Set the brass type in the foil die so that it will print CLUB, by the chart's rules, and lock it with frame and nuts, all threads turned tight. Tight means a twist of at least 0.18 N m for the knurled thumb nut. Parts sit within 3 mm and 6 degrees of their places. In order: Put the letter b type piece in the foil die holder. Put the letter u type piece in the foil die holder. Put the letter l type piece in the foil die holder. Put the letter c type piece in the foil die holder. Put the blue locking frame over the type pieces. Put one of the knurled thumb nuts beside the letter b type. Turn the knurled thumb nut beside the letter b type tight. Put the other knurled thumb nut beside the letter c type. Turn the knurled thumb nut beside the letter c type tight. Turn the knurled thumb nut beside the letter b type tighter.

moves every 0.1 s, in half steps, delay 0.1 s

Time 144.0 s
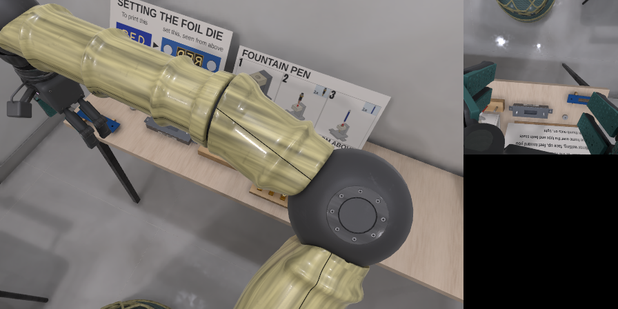C559 R431619338500600500419500559112e534566277

hold
B505500506
B518500520
R500502504 B533501536
B541502545
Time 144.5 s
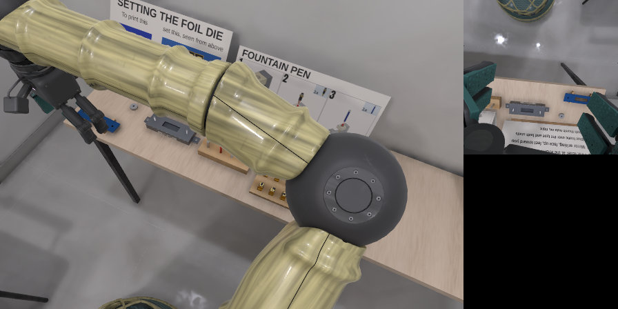C559 R428619342500600501417499556112e535566283

R498502506 B539502543
B529501530
R499496493 B513500513
hold
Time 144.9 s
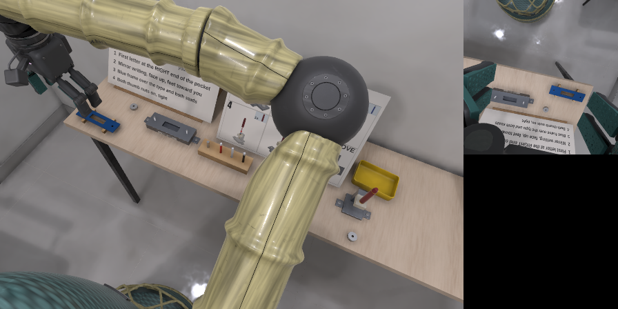C559 R421620356500600500411500546112e532566309

hold
hold
hold
hold
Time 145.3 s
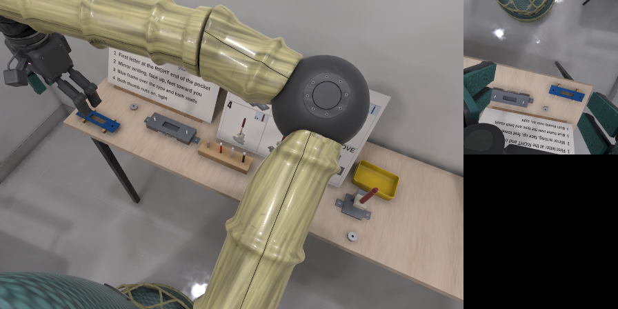C559 R421619355500600500411500546112e532566310

hold
hold
hold
hold
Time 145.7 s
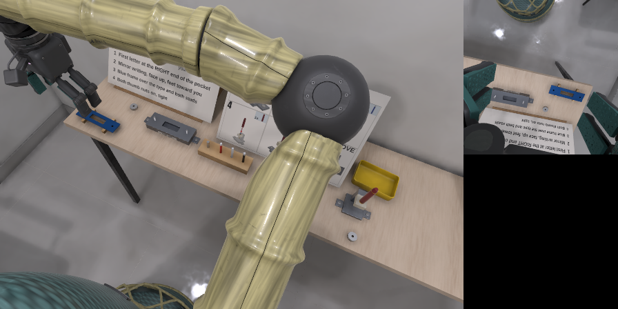C559 R421619355500600500411500546112e532566310

R513504499500504500460
R533512498501510498460
R562524497503520499460
R587532494503528499460
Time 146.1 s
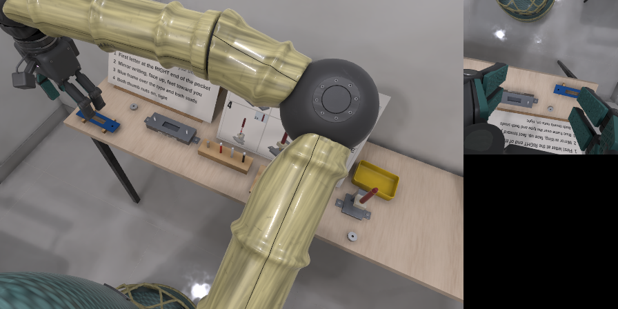C559 R428622355501600501415500553072e538566307

R602538494503532499464
R606540494503534497500
R608542494504536495500
R607540492502534494500
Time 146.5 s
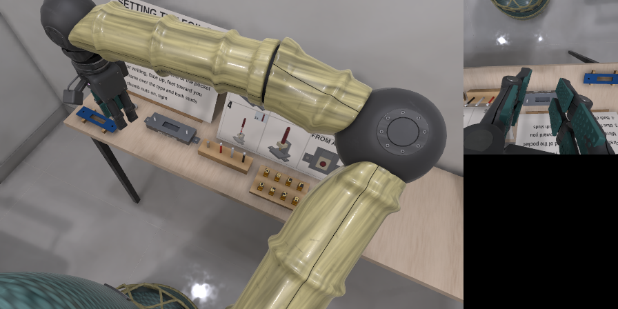C559 R448630354502600503429499571036e552568300

R607540492502534496500
R609542492502536496500
R609542492502536494500
R607542492502534494500
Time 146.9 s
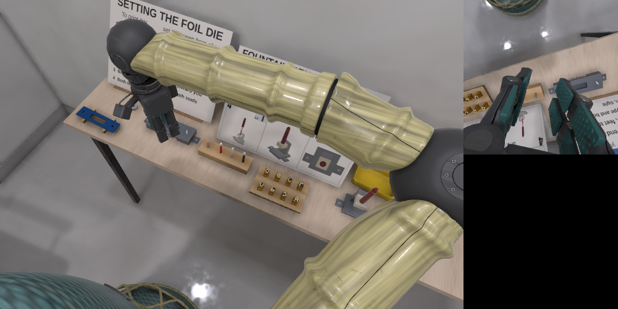C559 R475640352506600504453500588036e571571284

R606542494502534494500
R609542492500536494500
R607542492500536496500
R607542492500536494500e549526449
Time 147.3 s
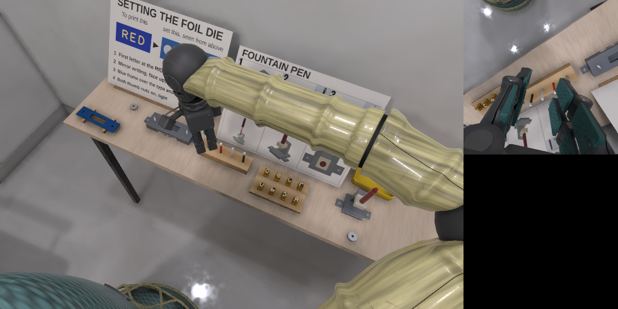C559 R495649350510599503475500597036e580574275

R607542492501536492500
R606542494501536487500
R604540493500536483500
R603540492499536480500
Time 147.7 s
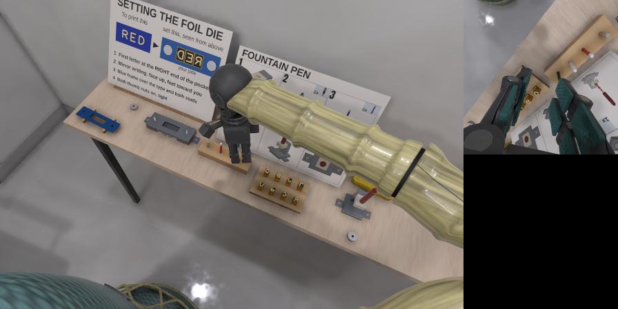C559 R522659348518598499505500600036e591579262

R600538493496536477500
R599538495493534474500e503506499
R587534499493530474500e501508507
R572534499494526478500e497506512
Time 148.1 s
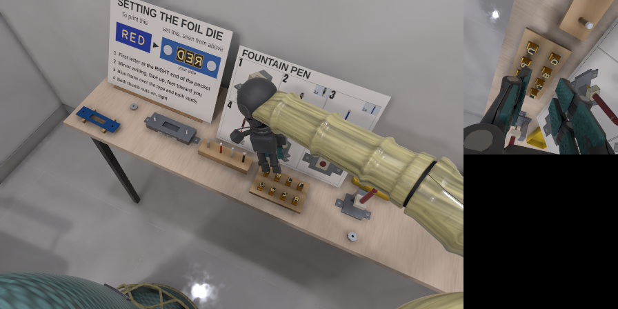C559 R543668347533594489530501595036e593581261

R548534498495518485500
R526534500497510490500
R510526502
R502520501
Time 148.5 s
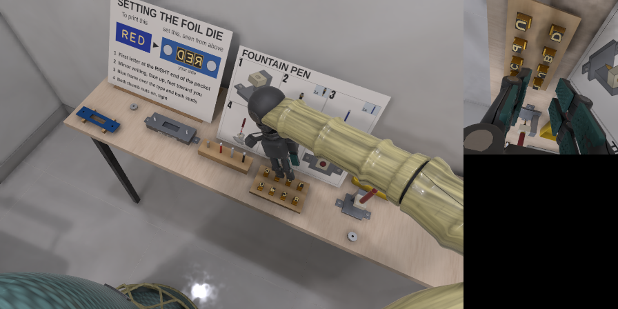C559 R550674346538591483539500592036e593582262

R500510500
R500504500
hold
R497500501
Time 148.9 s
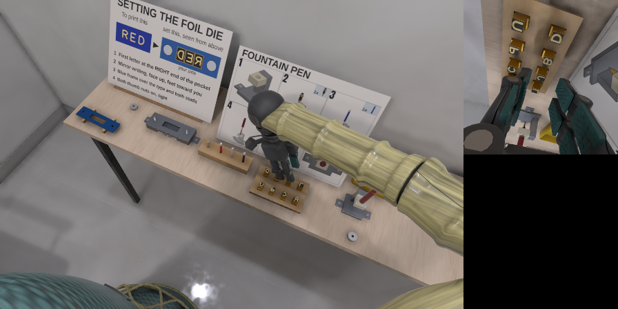C559 R550677346539591483539500592036e593583263

hold
hold
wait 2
R500512500500500500492
R501526498
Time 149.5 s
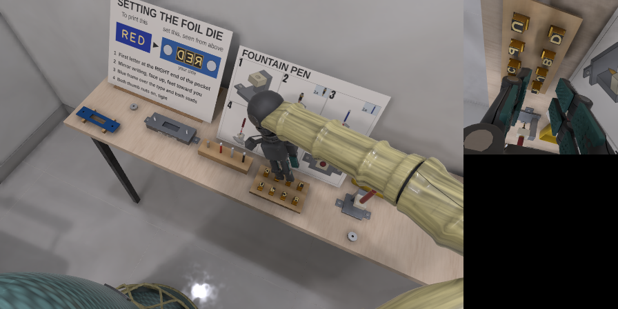C559 R550677346539591484539500592036e593583263

R499534497500502500500
R498532499
R500526500
R500516500
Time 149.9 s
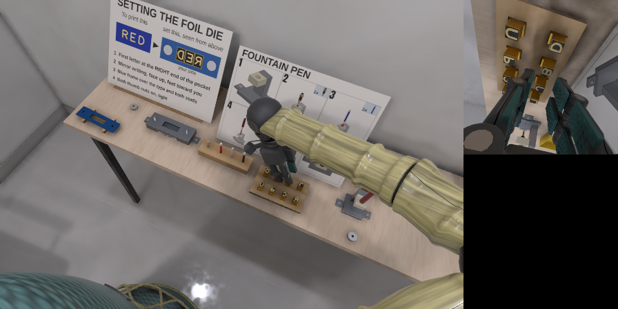C559 R550683346538591483540500592028e593586265

R500508500
R498504499
hold
hold
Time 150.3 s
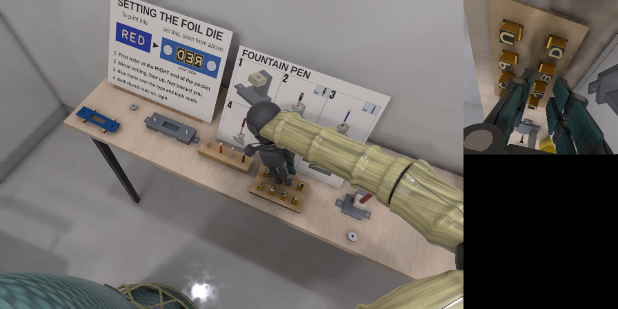C559 R550686346538591483540500592028e593587266

R500500500500500500472
hold
hold
hold
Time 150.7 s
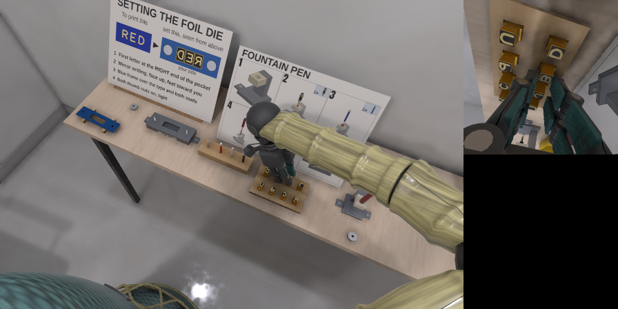C559 R550686346538591483540500592014e593587266

hold
hold
R500484500
R497462501
R487434505e492474493
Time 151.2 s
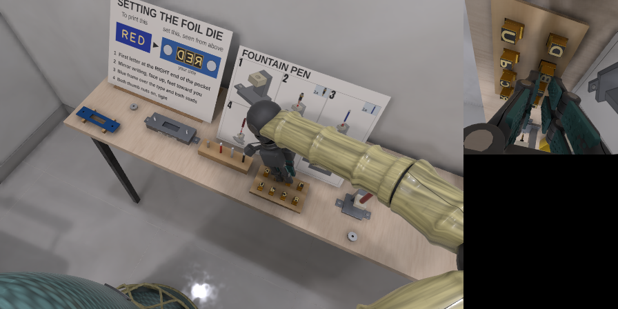C559 R550684346538591483540500592014e593587266

R473414513e483464500
R448418526e467460523
R427430537e451462547
R410444546e442466563
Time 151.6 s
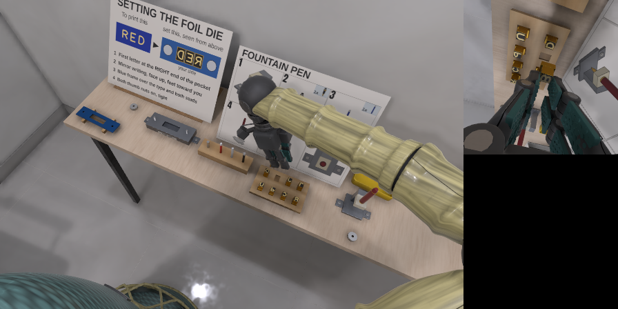C559 R542667350538591484540500592014e589579266

R402454549e435470571
R397468551e431478575
R394478554500502500500e427486578
R394490554e425494579
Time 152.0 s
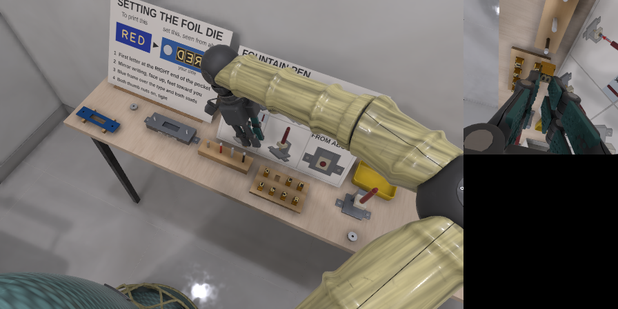C559 R518657362539591483541500591014e571572285

R392498553
R392502553
R392502553
R395508552
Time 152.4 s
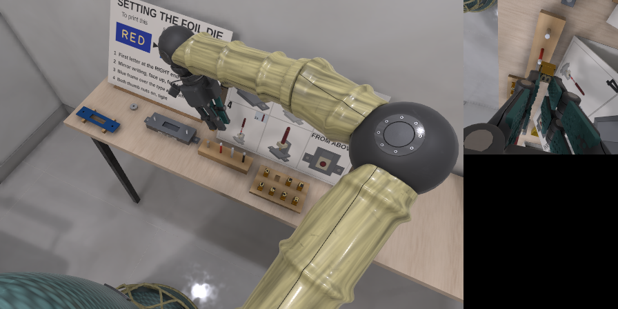C559 R495657374539590482541501591014e553572302

R395518552
R396530553
R400540550
R413548544
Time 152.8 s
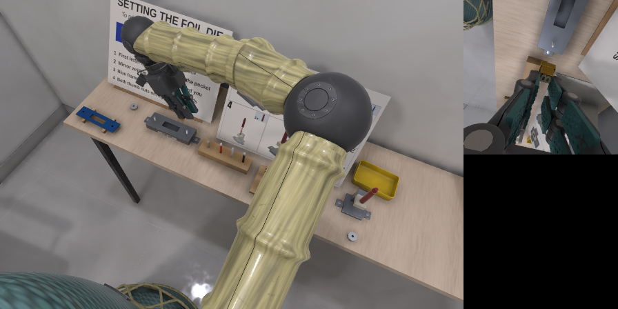C559 R472663385539590482541501591014e533577317

R431552537
R456550523502500501500
R478546513
R494534504
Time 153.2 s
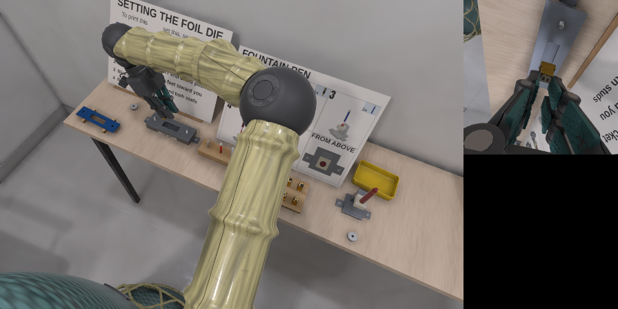C559 R461673391539590482541500591014e523584324

R500524500
R500512500
R500506500
hold
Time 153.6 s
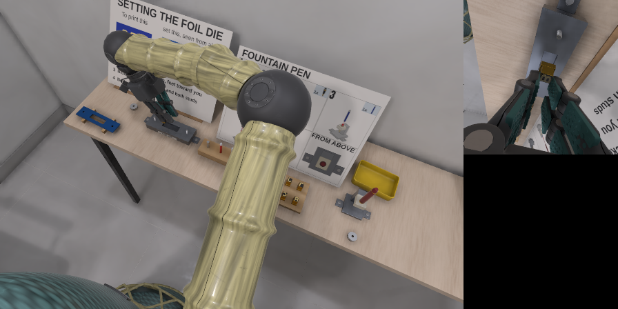C559 R461677391538591482541500591014e523586325

hold
hold
R500512500
R499524502
R499526502
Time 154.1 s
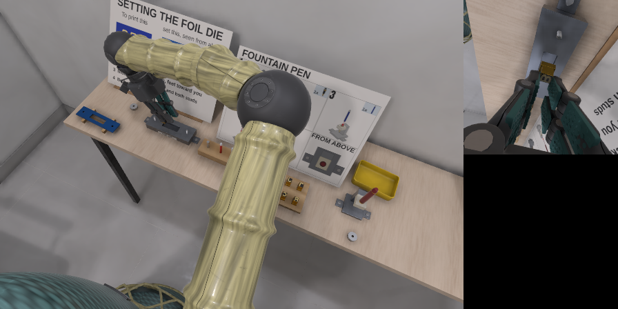C559 R461678391538591483541500591014e523587325

R497520501
R498516499
R497514501
R497510501
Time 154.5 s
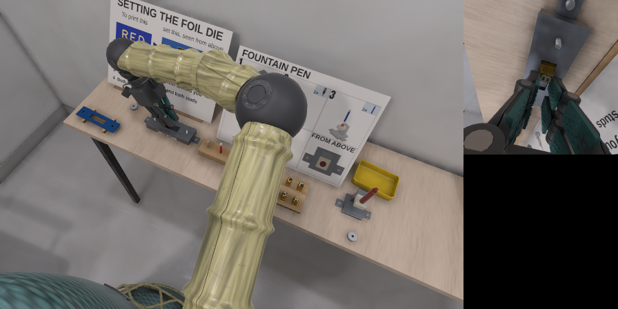C559 R460683392539591482541500591014e522590327

hold
R498502499
hold
hold
R500502500500500500512
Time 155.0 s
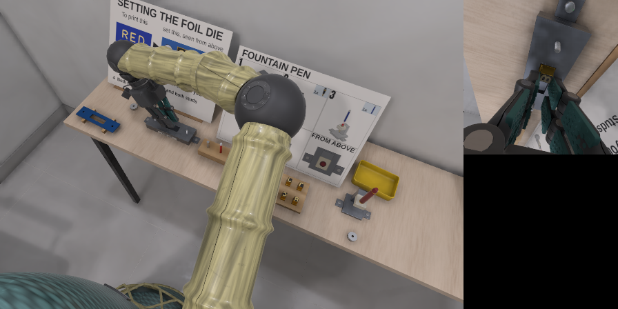C559 R460684392538591483541500591014e522590327

hold
hold
hold
hold
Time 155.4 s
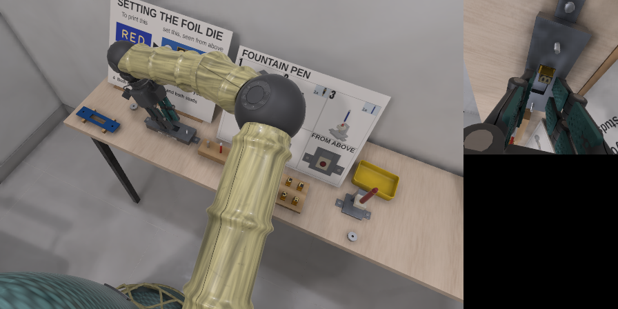C559 R460684392538591483541500591026e522590327

hold
R500482500
R501462498
R513440490
R528430479
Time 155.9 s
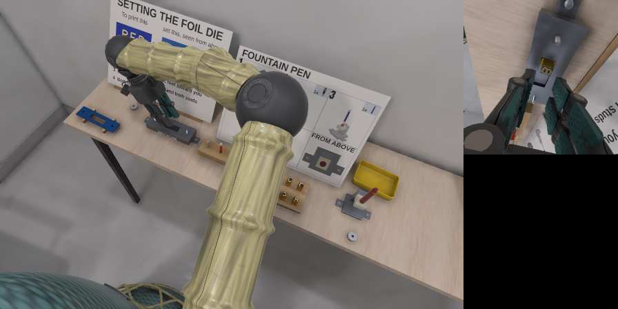C559 R461677391538591483541500591026e524586325

R554434464
R572448450
R589460441
R596470433e595472435
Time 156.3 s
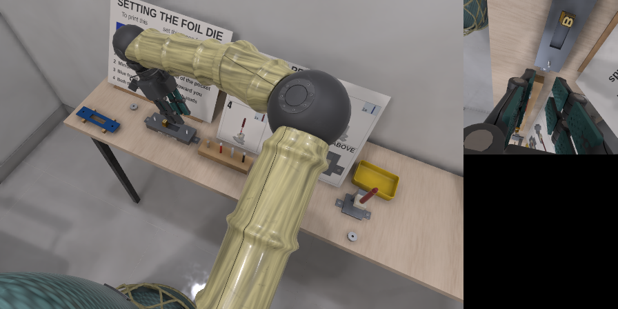C559 R473666383538591483541500591026e533578317

R600482430e597482431
R601492431498500499500
R601496431
R602500429
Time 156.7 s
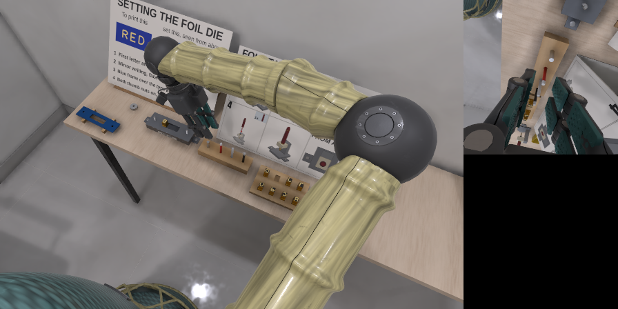C559 R497662366538591483540500591026e559573298

R602504429498500499500
R601508431
R600520430e581514417
R597528431e579524418
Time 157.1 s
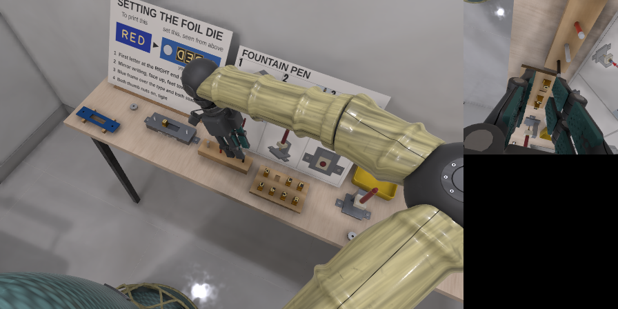C559 R519664351538591483540500592026e577573280

R590538437498498499500
R576542447
R551546465
R527544481
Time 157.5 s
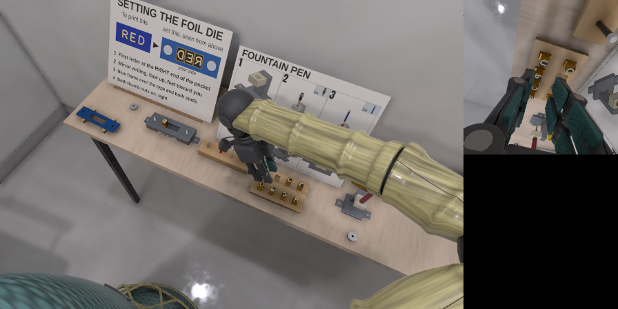C559 R535673339538591483539500592026e589578266

R512536492
R503522497
R500512500
R500506500
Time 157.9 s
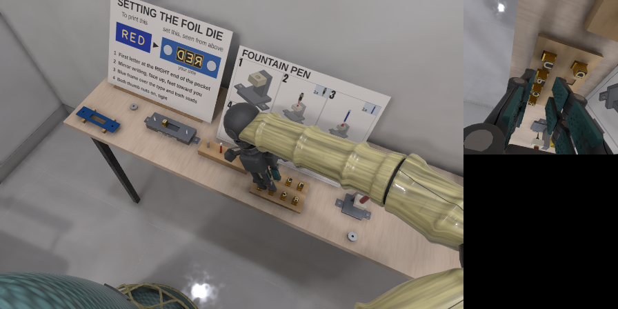C559 R537679338539591483539500592026e590581266

R500502500
hold
hold
R497514501
R500526500
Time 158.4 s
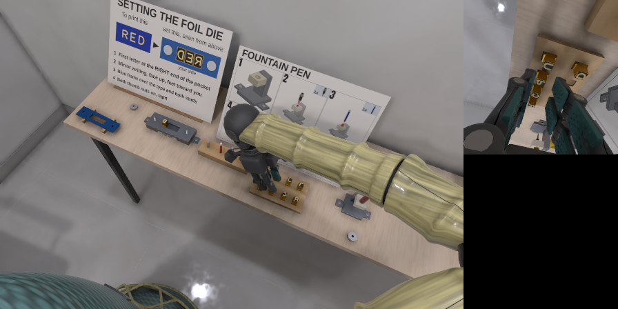C559 R537680338539591483539500592026e590582267

R500528500500502500500
R500520500
R500512500
R500508500
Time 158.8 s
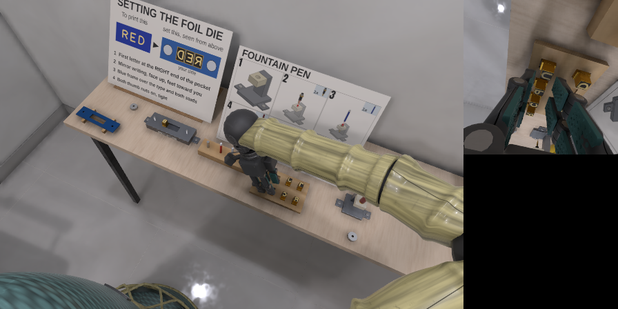C559 R537685338539591483540500592026e590583269

hold
hold
R498498499500500500474
hold
R500500500
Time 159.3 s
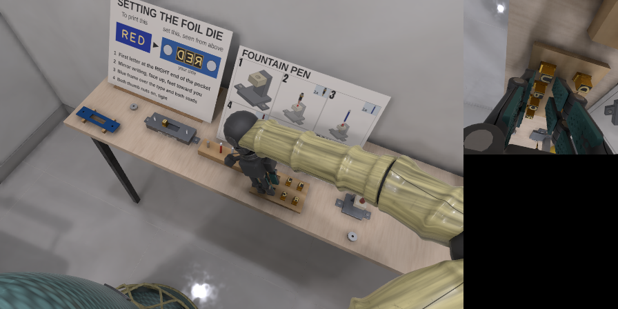C559 R537686338539591483540500592026e590584269

hold
hold
hold
hold
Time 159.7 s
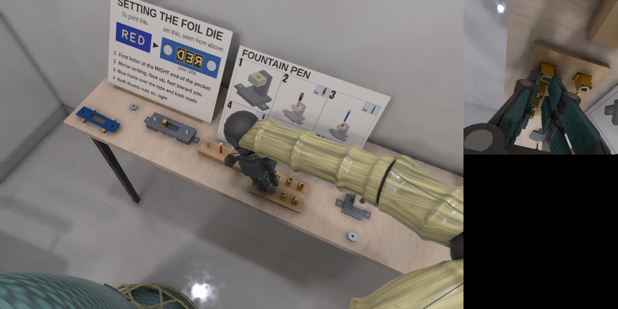C559 R537686338539591483540500592014e590584269

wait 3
R500482500
R497462501e501488487
R486438503e494476489
R470424509e484466498
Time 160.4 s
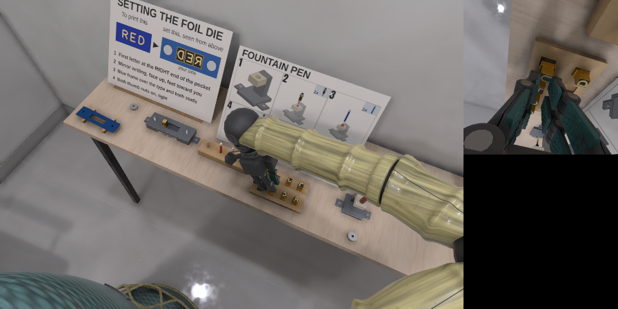C559 R537682338539591483540500592014e590582267

R443428518e466458521
R417444524e449462546
R401458535e436468567
R395470546500500500500e430476577
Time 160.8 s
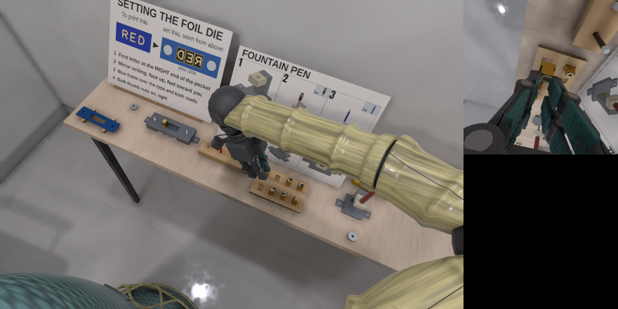C559 R526667342539591483540500592014e583574272

R395482557e425486584
R396492564
R399498569
R402500570
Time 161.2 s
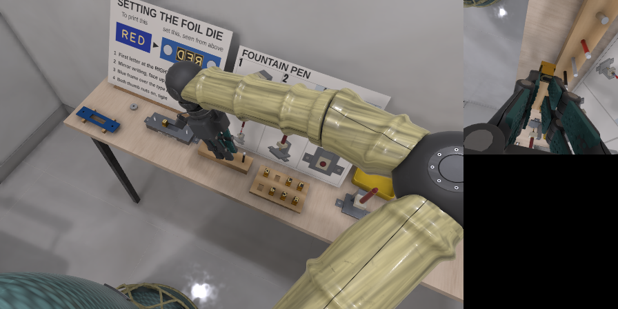C559 R503663353539590482540501591014e566571289

R404506571
R406512576
R413520581502502501500
R420528584
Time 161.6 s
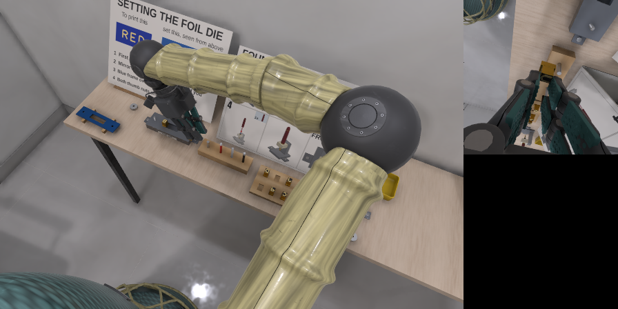C559 R480664371539590482541501591014e542574311

R433534581e425546562
R445540571
R467542549
R482542529
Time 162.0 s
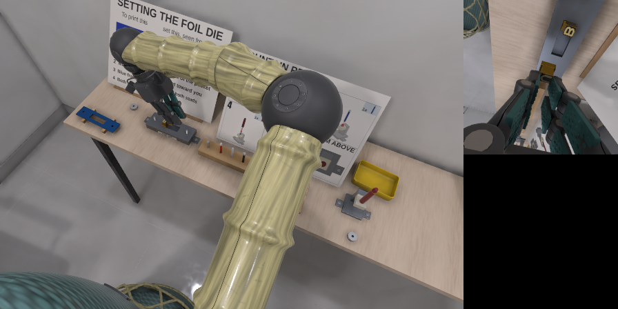C559 R467671386538590482542501591014e530582320

R493534512
R498524504
R502514501
R500506500
